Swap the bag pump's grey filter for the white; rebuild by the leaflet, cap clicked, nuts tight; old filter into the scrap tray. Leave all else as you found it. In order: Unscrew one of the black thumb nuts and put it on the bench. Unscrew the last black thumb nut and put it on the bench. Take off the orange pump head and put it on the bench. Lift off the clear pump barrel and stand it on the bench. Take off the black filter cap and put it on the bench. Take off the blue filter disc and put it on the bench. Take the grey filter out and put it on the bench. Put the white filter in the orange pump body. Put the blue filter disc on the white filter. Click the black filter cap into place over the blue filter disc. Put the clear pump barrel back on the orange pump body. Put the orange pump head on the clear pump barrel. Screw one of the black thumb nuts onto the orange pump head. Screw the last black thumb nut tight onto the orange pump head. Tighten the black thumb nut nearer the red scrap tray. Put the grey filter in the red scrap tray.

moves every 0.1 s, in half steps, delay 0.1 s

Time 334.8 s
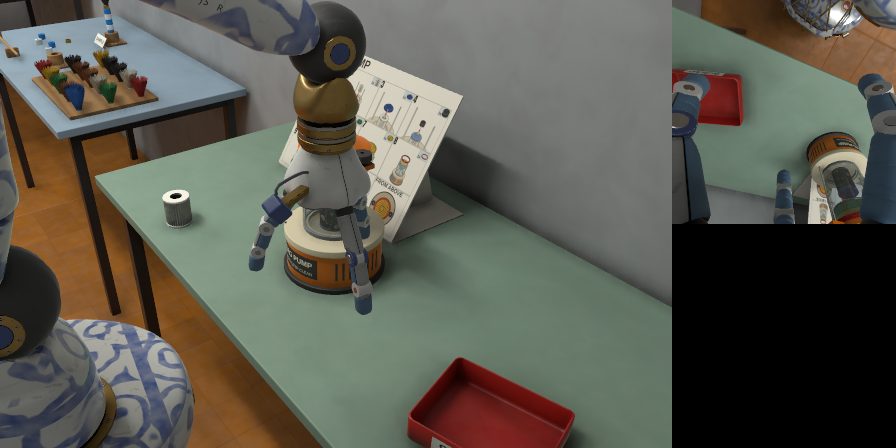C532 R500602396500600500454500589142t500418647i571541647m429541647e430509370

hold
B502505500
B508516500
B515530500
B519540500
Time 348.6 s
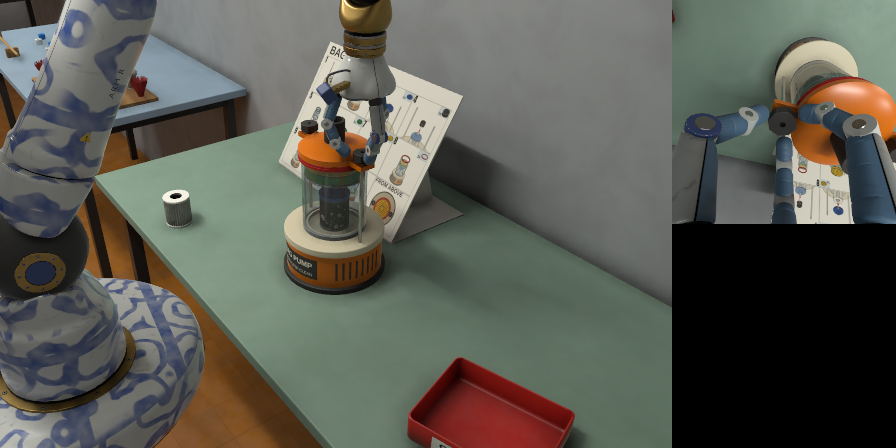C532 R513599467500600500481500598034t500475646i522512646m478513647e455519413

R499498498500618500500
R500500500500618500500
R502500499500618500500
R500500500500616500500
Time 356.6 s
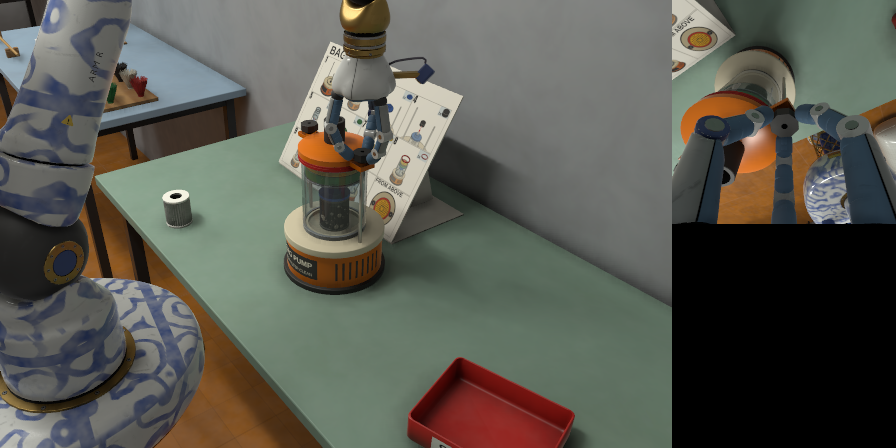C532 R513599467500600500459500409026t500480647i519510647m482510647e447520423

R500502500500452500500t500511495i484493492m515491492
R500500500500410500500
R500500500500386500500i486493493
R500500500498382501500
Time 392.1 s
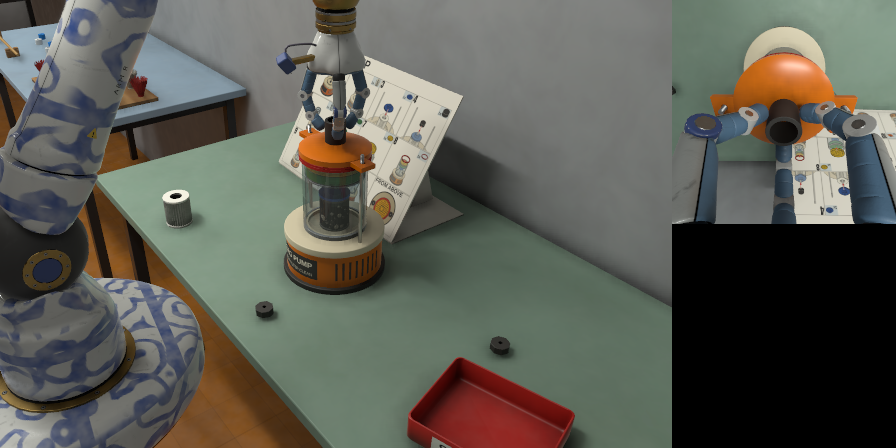C532 R503595481500600500489500599033t500476647i521512647m478512647e454520418

Rt500500499i499499500m505497500
Rt500503499i496498498m503499499
Rt500508497i490494495m508495496
Rt500512496i486492493m512493494
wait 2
R500484500
R500466500
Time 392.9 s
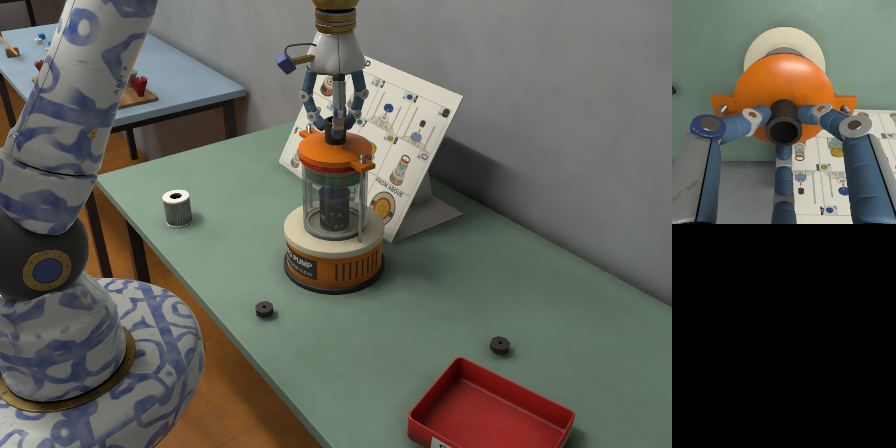C532 R503595481500600500489500599029t500478647i519511647m480511647e454520418

R500444500
R496432506
R481446524t500511495i486491493m513492493
R463472544t500513495i485490493m515491493
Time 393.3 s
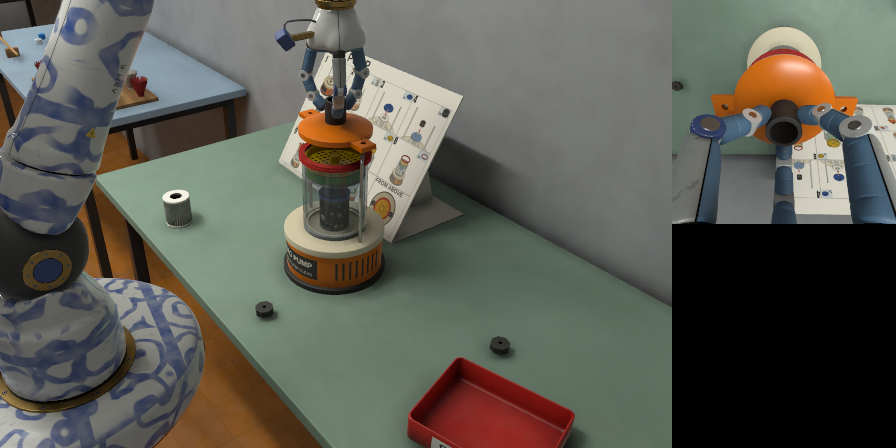C532 R502583482500600500489500599029t500478647i519511647m480511647e453520418

R443492569t500514494i483489491m516490491
R426500586
R416504596
R417510598m516491492
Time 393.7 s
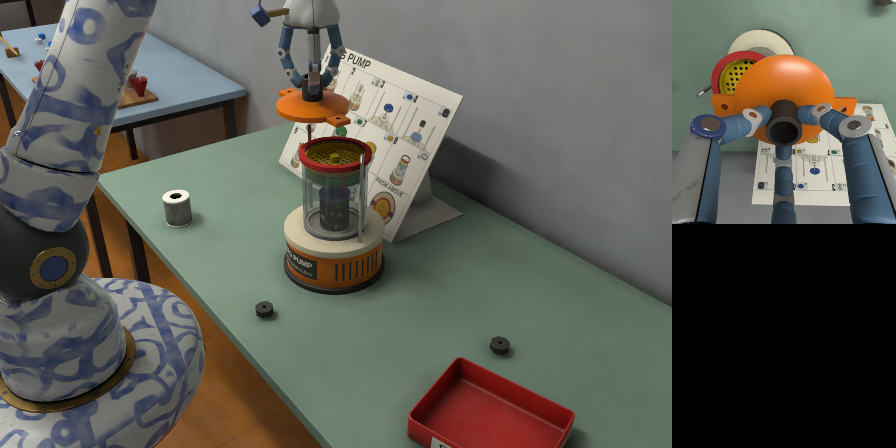C532 R489581497500600500489500599029t500478647i519511647m481511646e451523427

R421528592500502500500
R424548588
R436574573502500499500
R446594561
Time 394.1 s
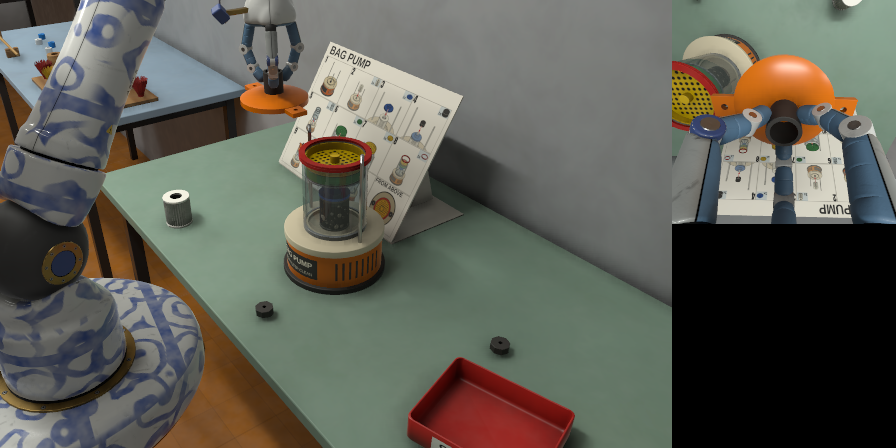C532 R472589516500600499490501599029t500478647i519511647m481511646e448531440

R459610545
R472618532
R481624522
R486624514
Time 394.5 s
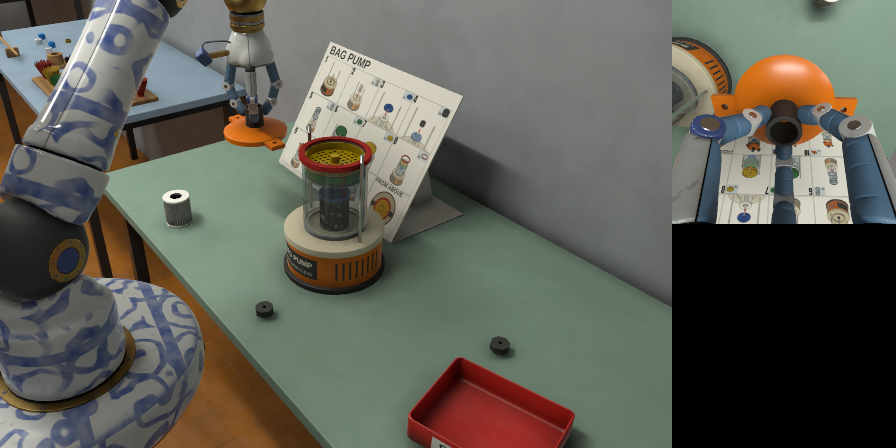C532 R464612525500600499490501599029t500478647i519511647m481511646e448538448

R490626508
R495624504
R498610501
R500592500
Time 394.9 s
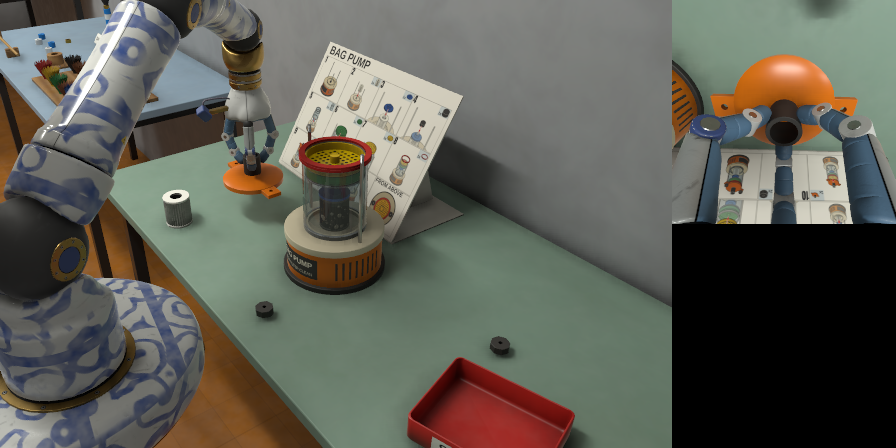C532 R462639527500600499490501599029t500478647i519511647m481511646e449547455

R501562497
R501536497t500510496i487492494m512493495
R501514497t500504499i496497499m504498499
R502506499t500499500i501500500m499500500
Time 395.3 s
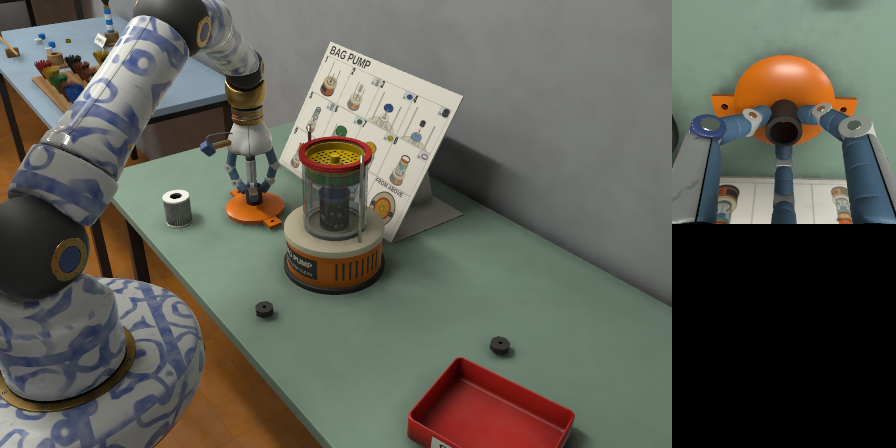C532 R462651527500600500490500599029t500478647i519511647m480511646e450550457

Rt500499500i501501500m499500500
Rt500498499i501501499m499501499
Rt500498500i502501500m498501500
Rt500494500i505503500m495503500
Rt500493500i507504500m494504500
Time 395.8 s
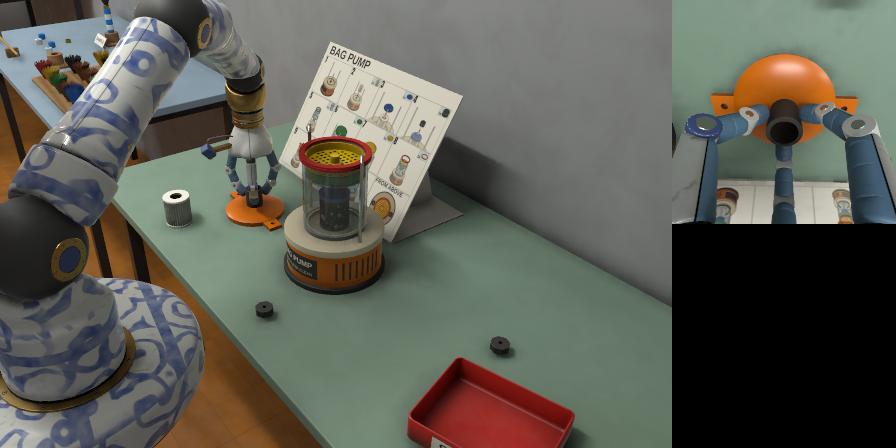C532 R462651527500600500490500599036t500474647i523513647m478513646e450551457

Ri505503500
Rm497502500
R500494500
R500484500
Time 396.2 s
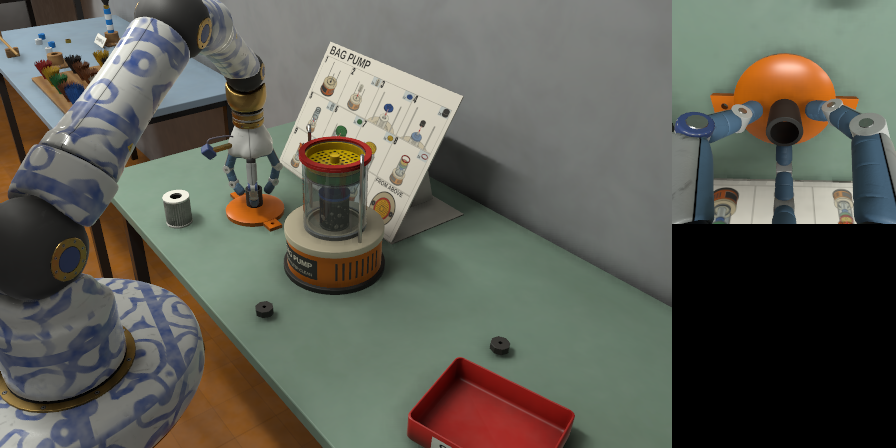C532 R462651527500600500490500599048t500468646i528516647m473516646e450550457

R499466498t500496500i503502500m496502500
R501440497t500491500i508505500m491505500
R505414496t500486500i513507500m487507500
R509394490t500483500i515508500m485509500
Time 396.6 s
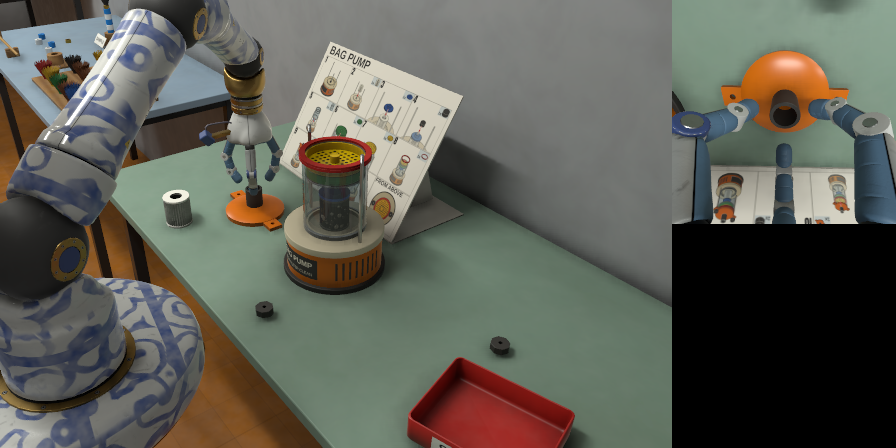C532 R463639527500600500490500599064t500460647i534520647m466520647e449545453

R515388484t500482500i516509500m484509500
R522388474t500482500i516509500m484509500
R532392465t500482500i517510499m484509500
R542400452500500500500t500482500i517510499m484510500
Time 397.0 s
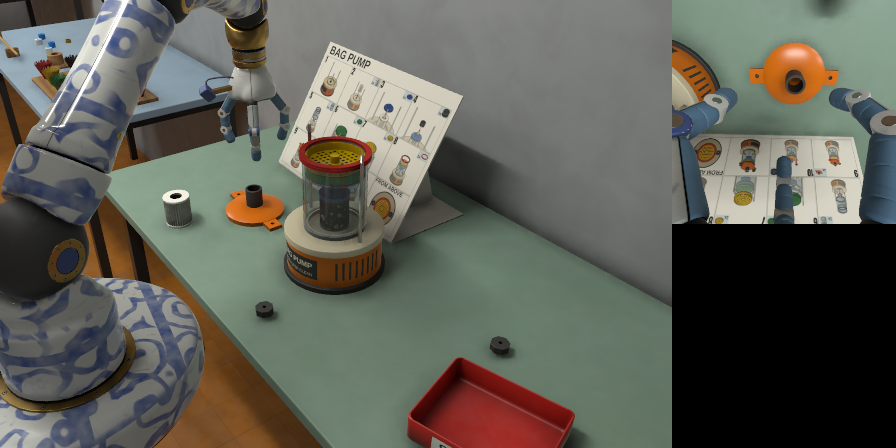C532 R467615522500600500490500599108t500437647i553531647m447531647e449535444

R552416440503500501500t500486500m487507500
R564434427i507504500
R570450418503500501500t500498500
R574466412
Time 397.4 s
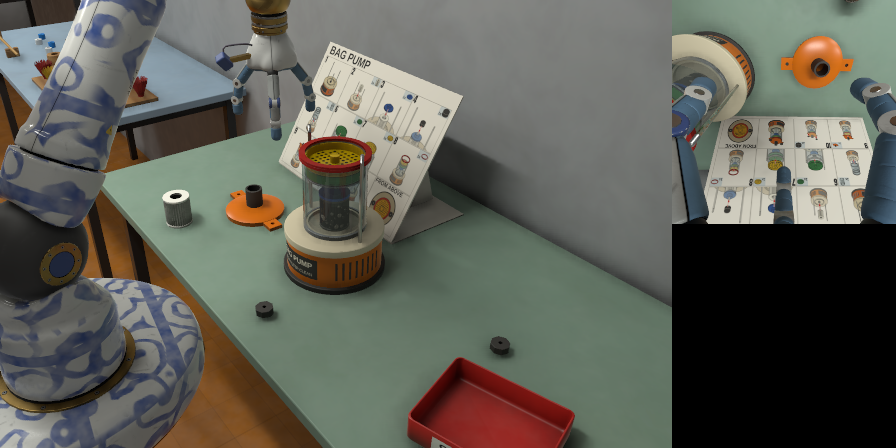C532 R480601507500600503489497599136t500424647i566538647m434538647e451525431

R577476409503500501500
R577480411
R573482415
R560490428500502500500
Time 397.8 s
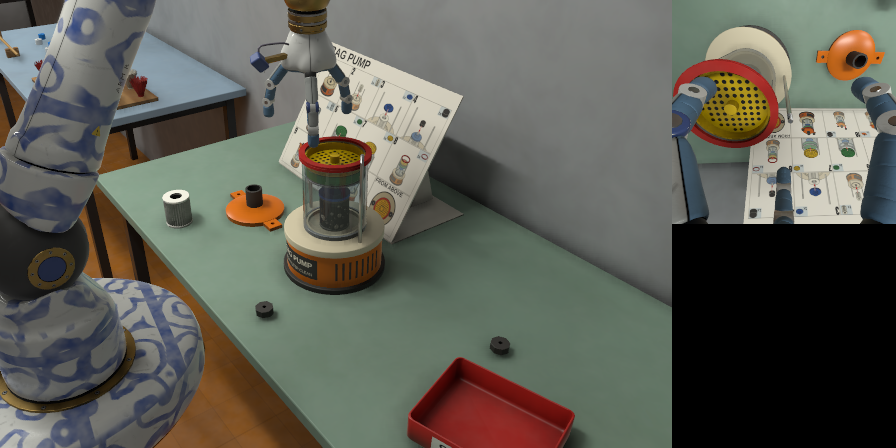C532 R496596489499600505489495599136t500424647i566538647m434538647e452520419

R546498446
R527510469
R511518485
R502514495
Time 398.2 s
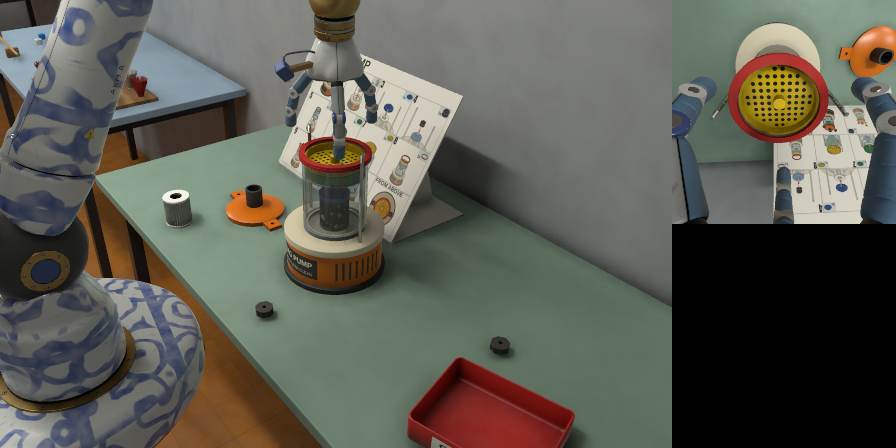C532 R502598481499600505490495599136t500424647i566538647m434538647e454519416

hold
hold
R501508502
R501520502
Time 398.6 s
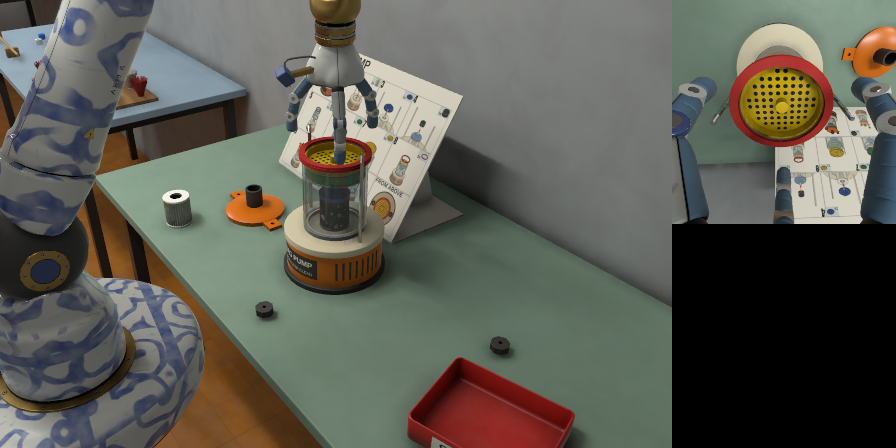C532 R502599481499600505490495599136t500424647i566538647m434538647e454519416

R500538500
R499554498t500503500i498499500m502499500
R500562500t500505500i496498500m504498500
R500558500
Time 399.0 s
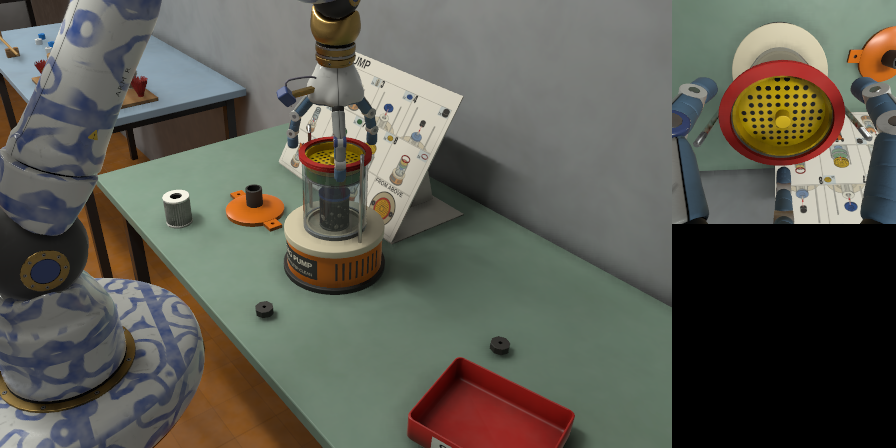C532 R503609481499600505490495599131t500427647i564537647m436537647e456521418

R499544498t500503500i497498500m504498500
R499526498t500502500i497498500m503498500
R500512500i497498500m503498500
Rt500502500i497498500m503498500
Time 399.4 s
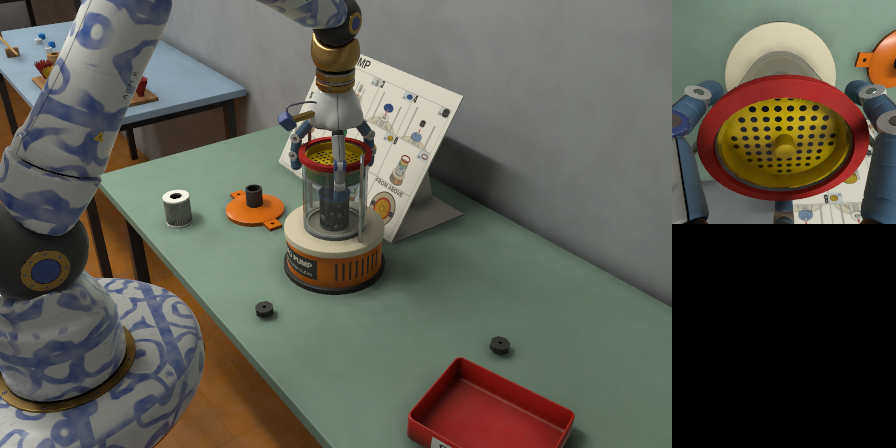C532 R502616481499600505490495599122t500431647i560534647m440534647e458522419

Rt500503500i497498500m503498500
Ri496498500m504498500
Rt500503500i496498500
Rt500503500i496498500m504498500
Rt500503500i496498500m504498500
Rt500503500i496498500m504498500
Rt500503500i496498500m504498500
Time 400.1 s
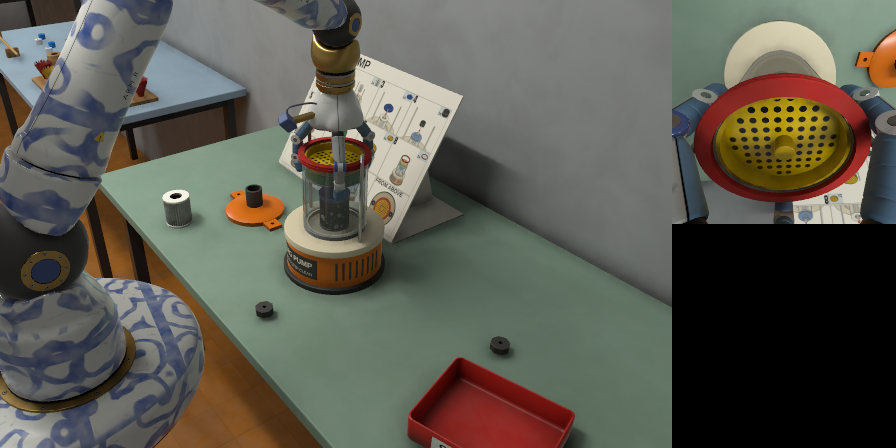C532 R503616481499600505490495599108t500437647i552530647m447531647e458522419

Rt500503500i501500500m499501500
Ri495497500m505497500
Rt500509500i487492500m513492500
Rt500515500i478487499m522487499
Rt500516500i478488499m522487499
R499496498
R499484498m521488499
R500466500
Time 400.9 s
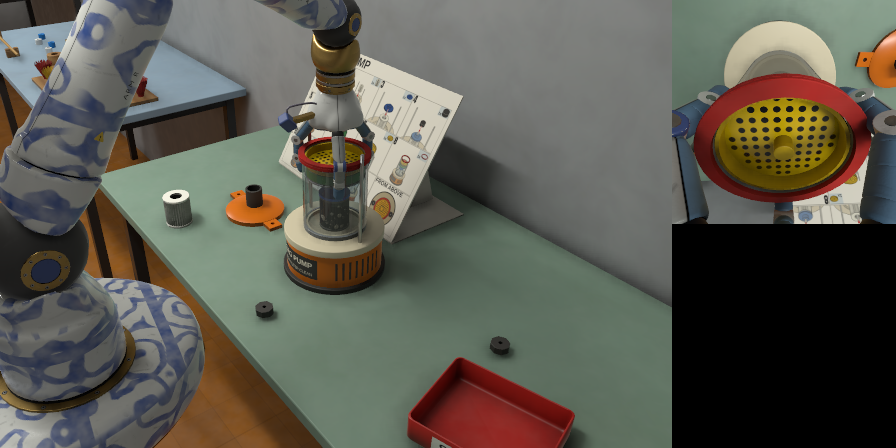C532 R502616481499600505490495599103t500438647i550529647m448529647e457522419

R501436502
R500408500
R500386500
R500376500
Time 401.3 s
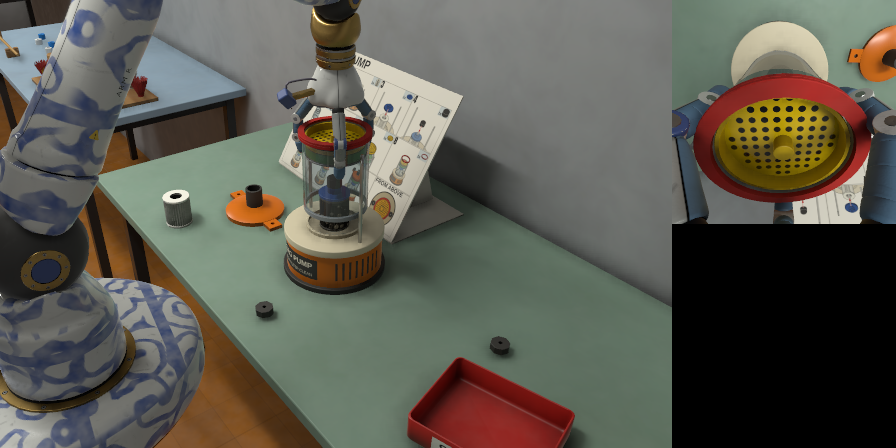C532 R502601481499600505490495599103t500438647i550529647m448529647e454519416

R501374502
R503376501
R508386493
R520406480
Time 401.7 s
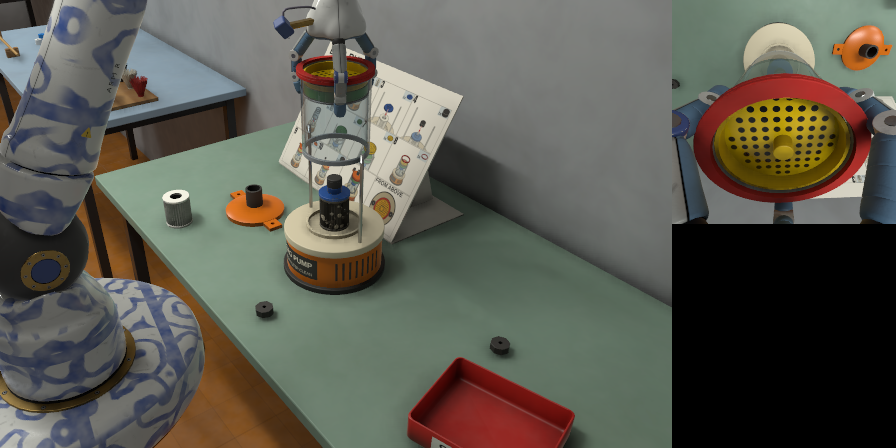C532 R503575481499600505490495599103t500438647i550529647m448529647e452519415

R543444456
R563478434
R578502417
R582516411
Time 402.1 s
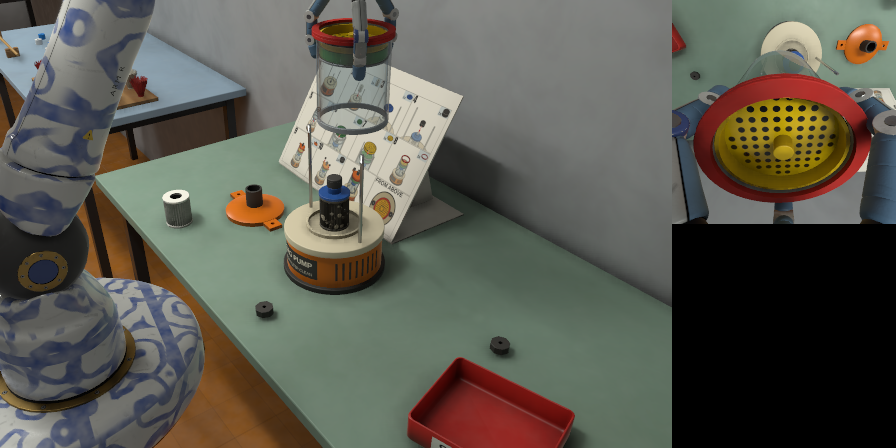C532 R513565471499600505490495599103t500438647i550529647m448529647e456519412

R581536414
R575556420
R560578432
R548596446
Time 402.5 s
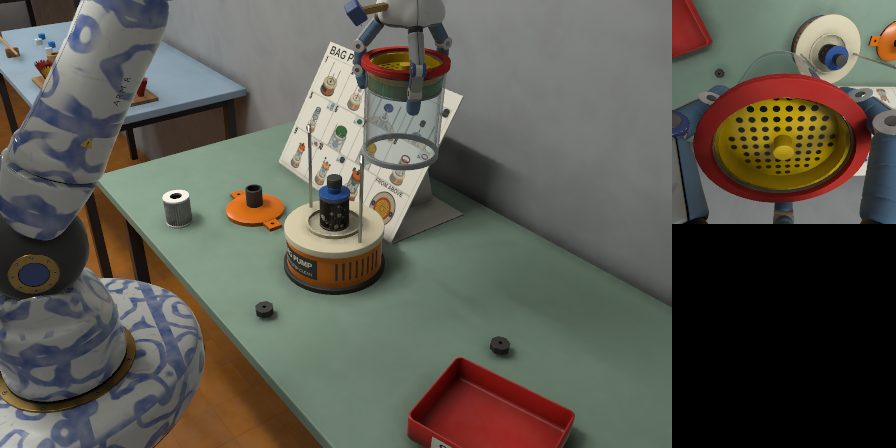C532 R529575454499600506490494599103t500438647i550529647m448529647e463521407

R536608459
R527616469
R517618478
R511622485
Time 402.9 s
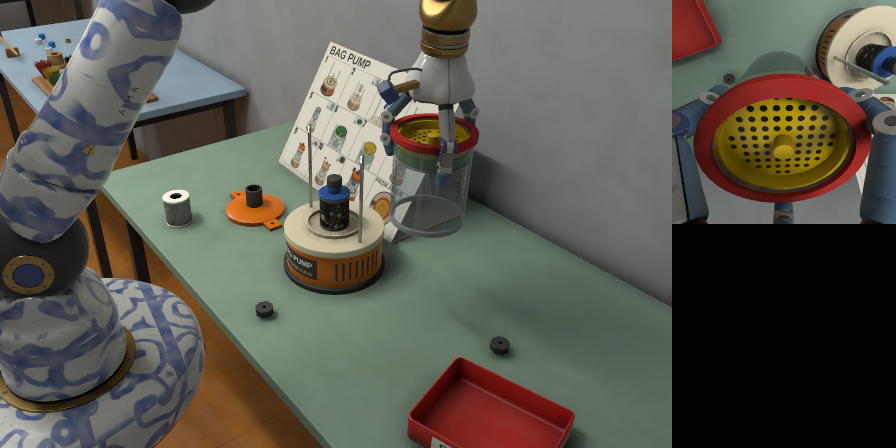C532 R537598446499600506490494599103t500438647i550529647m448529647e468524405

R507624491
R504622494499500498500
R500608496
R499592498
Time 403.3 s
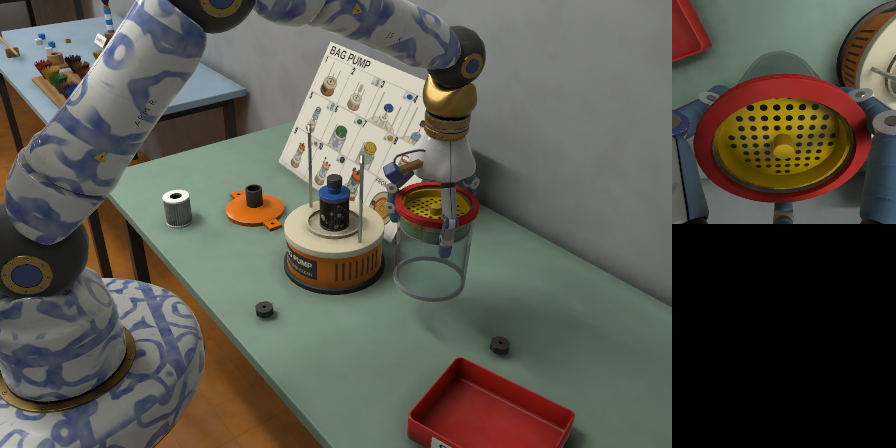C532 R539624444499600505490495599103t500438647i550529647m448529647e475530406

R497564499
R498538501
R498518501
R498514501t500512501i485491500m516492500
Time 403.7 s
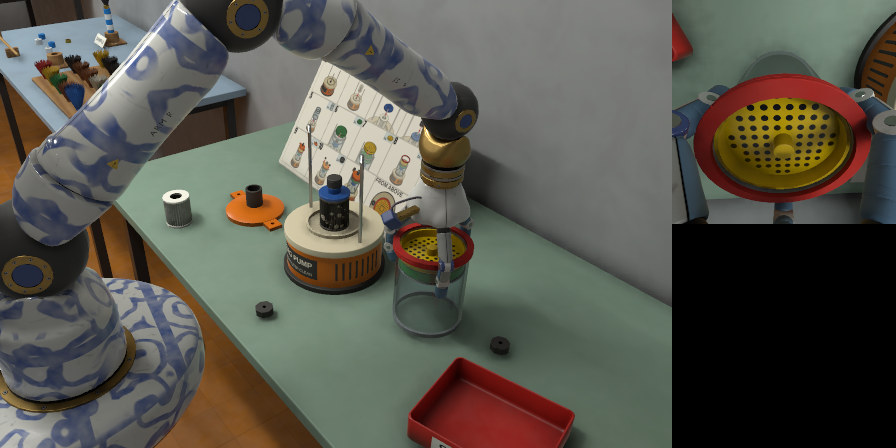C532 R539637444499600505490495599103t500438647i550529647m448529647e478533408

R500510500t500504500i495497500m506497500
Rt500499500i501500500m499500500
Rt500499500i501501500m499501500
Rt500498500i501501500m499501500
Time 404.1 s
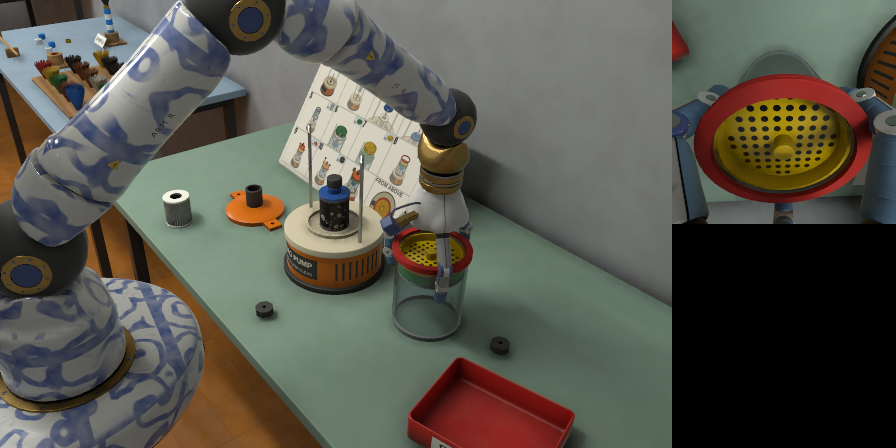C532 R539638444499600505490495599107t500437647i552530647m447530646e478533408

Rt500498500i501501500m498501500
Rt500495500i505503500m495503500
Rt500491500i511506500m490506500
Rt500491500i511506500m491506500
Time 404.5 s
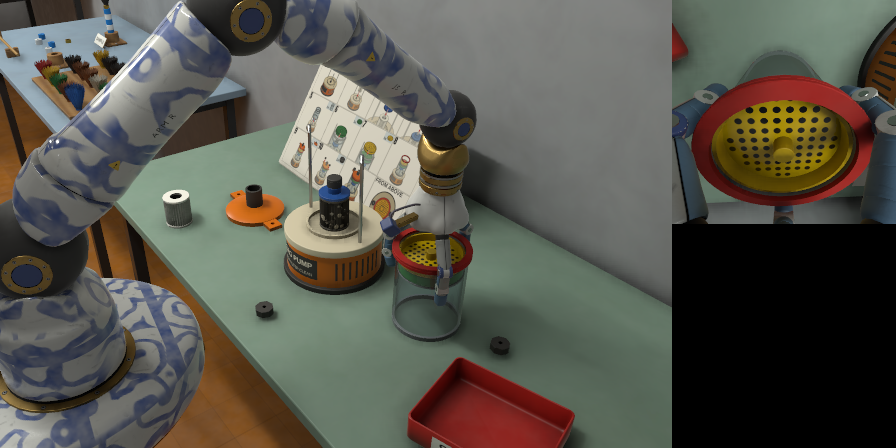C532 R539638444499600505490495599114t500433647i555532647m443532647e478534408

Ri507504500m494504500
Rt500498500
hold
R500496500
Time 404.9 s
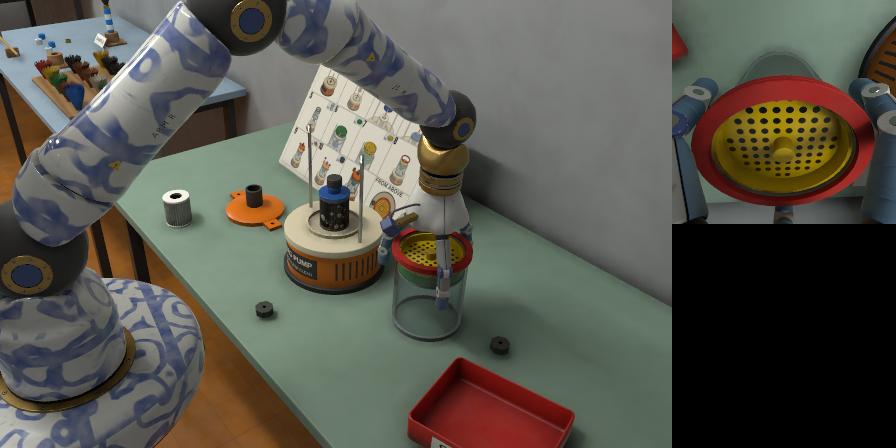C532 R539638444499600505490495599133t500426647i564537647m436537647e478534408

R500482500
R500462500
R500430500
R499402503t500505500i497499500m503498500
